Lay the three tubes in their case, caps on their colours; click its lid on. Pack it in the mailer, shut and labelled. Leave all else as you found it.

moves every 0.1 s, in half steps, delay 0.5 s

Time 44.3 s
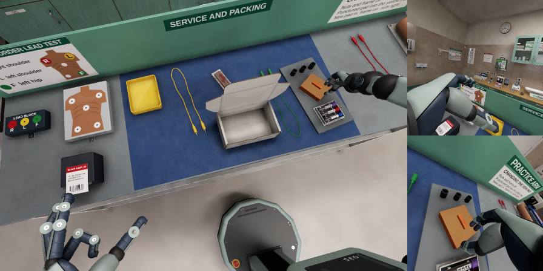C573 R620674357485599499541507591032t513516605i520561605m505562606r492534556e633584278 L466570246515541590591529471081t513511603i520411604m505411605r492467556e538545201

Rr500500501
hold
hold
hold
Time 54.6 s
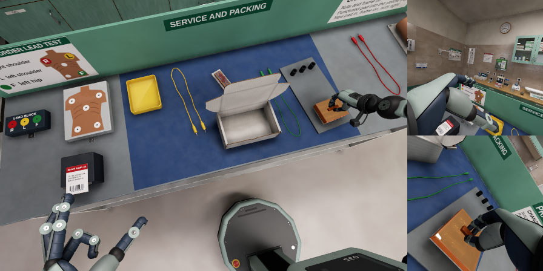C573 R626679337501600501463499593007t513529604i520549605m506549605r492536547e652577271 L466570246515541590591530471081t513511603i520411604m505411605r492467556e538545201

hold
R498498498
hold
hold
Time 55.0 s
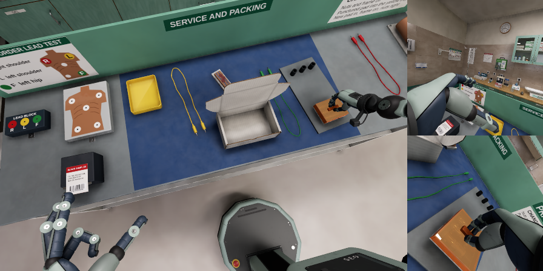C573 R626679337501600501463499593007t513529604i520549605m506549605r492536547e652577271 L466570246515542590591529471081t513511603i520411604m505411605r492467556e538545201

hold
R496482498 L502512506494506504500t500498501i500504501m500502500
R488462496500502500500 L506528518486516508500t500495501i500508501m500505500
R462440492e484464480 L510550534474530514500t500492501i500510501m500508500
R436428487500504500500 L514570546466542520500t500490501i500510500m500510500e454496500
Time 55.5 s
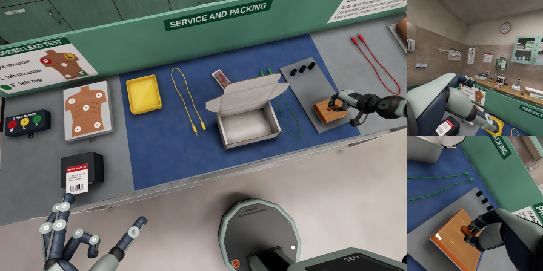C573 R626679337501600501463499593007t513529604i520549605m506549605r492536547e652577271 L466570246515541590591529471081t513511603i520411604m505411605r492467556e538545201

R414428483500506500500 L518582554460548524500t500490500i500510500m500511500e452498496
R400438479 L522588558458552526500t500490500i500504500m500511500e452502502
R394462479500504498500t500513496m499493497 L526586558462556528500t500496500i500504500m500505500e450506518
R388482479500506498500 L532586558466560528500t500496500i500503500m500504500e446512526
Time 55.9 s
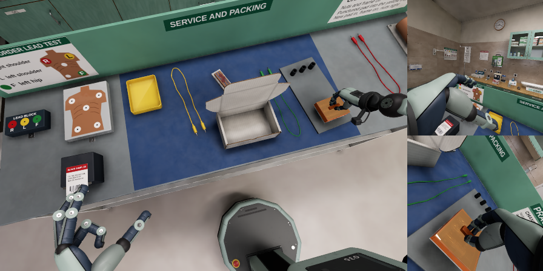C573 R624674337501600501464499593007t513529604i520549605m506549605r492536547e651574270 L468574249520549585587531462079t513507604i520418605m505414605r492467556e536544202

R384494479500506500500 L534584554472562528500t500496500i500502500e444518536
R386496477500504500500 L536578546478564526500t500485499i500506500m500507499r500500498e444520538
R386496477500504500500 L540572540484568524500t500499500i500501500m500501500r500499500e444522534
R386498475500506500500 L542564538490570524500t500502500e446528536
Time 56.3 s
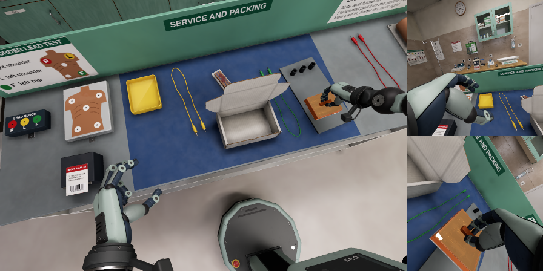C573 R605660333501600502466499594007t513529604i520549605m505549605r492536547e642565265 L473593260535575556561527425055t513495605i520427606m505427605r492467556e526544202

R386502475 L542554536496570524500r500500501e450530536
R388504477502504502500 L542544536502570522500e454530532
R390510479502504502500 L544530536508570520500e450532522
R400516481500504500500e434552505 L542516536514570516500e448532516
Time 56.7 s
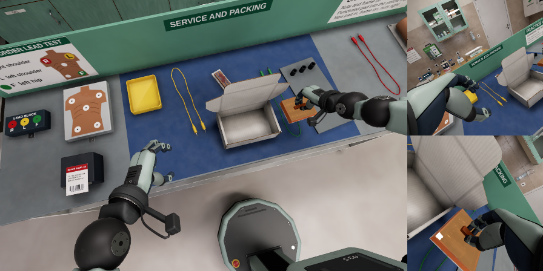C573 R580659329502600501470500595007t512529604i520549605m505549605r492536547e624564263 L480612271536591521514518403041t513486604i520432606m505432605r492466555e514547209

R426514483500504500500e458548514 L538506534520568516500e448534516
R454508488e476536514 L536502534526568514500e450538516
R482502494 L534500536532566512500e452544520
L530500536538564512500e454548524
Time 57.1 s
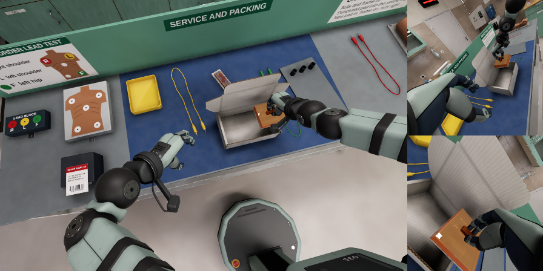C573 R555660324501600501473499596007t512529604i520549605m505549605r492536547e605568261 L488623279526597503460513409047t513491605i520431606m505430605r492466556e504553215

L524500536542562510500e458552524
L518500536546558510500e456554522
L510500536550554510500e460552520
L502502536552550508500e464556518
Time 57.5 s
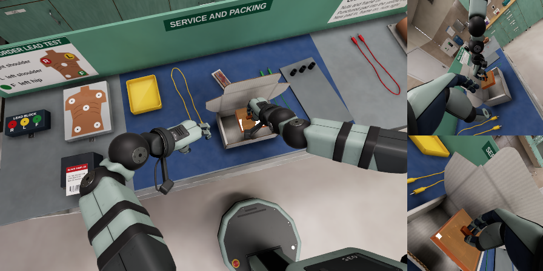C573 R540663321502600501476499597007t512529604i520549605m505549605r492536547e595577262 L495625287517598507419518444048t513491605i520431606m505430605r492466556e494560218

L492502534556544508500e466556518
L484506534558540508500e470560518
L486518542556536508500e476570526
L494532552552530508500e484580540
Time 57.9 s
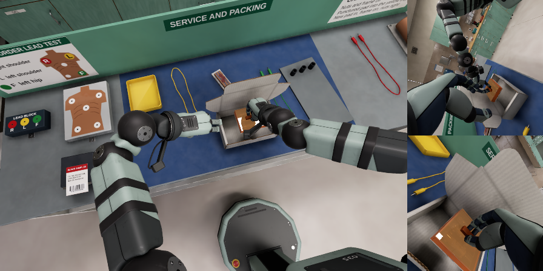C573 R540663321502600501476499597007t512529604i520549605m505549605r492536547e595577262 L499625295517595526403521486048t513491605i520431606m505430605r492466556e485569223

L512550562534520506500e500584552
L528558562514508502500
L528548548
R504498498 L522530528
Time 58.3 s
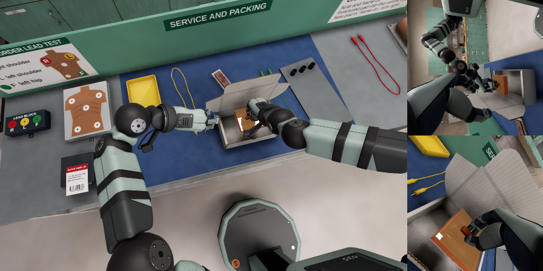C573 R540663321502600501476499597007t512529604i520549605m505549605r492536547e595577262 L497625306527577558405510531048t513491605i520431606m505430605r492466556e478580226

L512512508
L506502498
hold
hold
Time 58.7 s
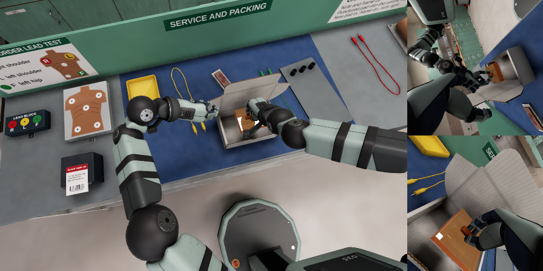C573 R540663321502600501476499597007t512529604i520549605m505549605r492536547e595577262 L500636320534564569410501544048t513491605i520431606m505430605r492466556e477596235

L506500498500500502500
hold
R506498498
L504496494
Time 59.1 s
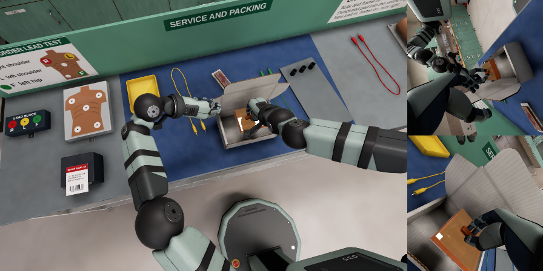C573 R540663321502600501476499597007t512529604i520549605m505549605r492536547e595577262 L501639322534564569410501543048t513491605i520431606m505430605r492466556e479601239

hold
R504496498
L504500496
hold
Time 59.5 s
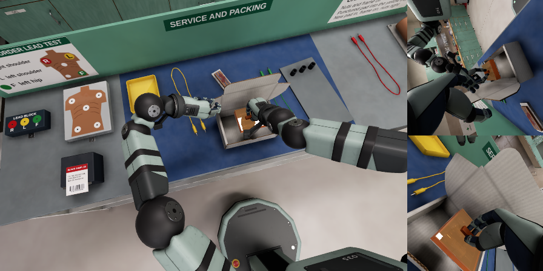C573 R540663321502600501476499597007t512529604i520549605m505549605r492536547e595577262 L502639323533565569410500543048t513491605i520431606m505430605r492466556e479601239

hold
hold
R504514498
R504534498
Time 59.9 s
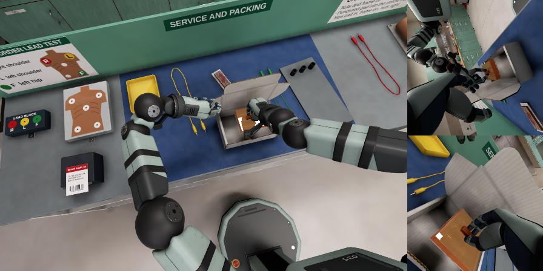C573 R541663321502600501476499597007t512529604i520549605m505549605r492536547e595577262 L502639322533564569410500543048t513491605i520431606m505430605r492466556e479600239

R502560498e494550530
R502574498e494560534
R504568498
R504546498e494542518
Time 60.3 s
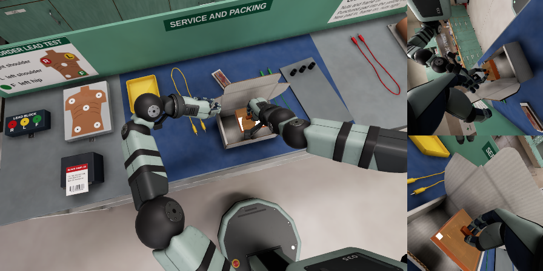C573 R541663321502600501476499597007t512529604i520549605m505549605r492536547e595577262 L502639322533565569410500543048t513491605i520431606m505430605r492466556e479601239

R502532496e502536518
R502522498
R504510498
Rt501510497i499495498m500494497
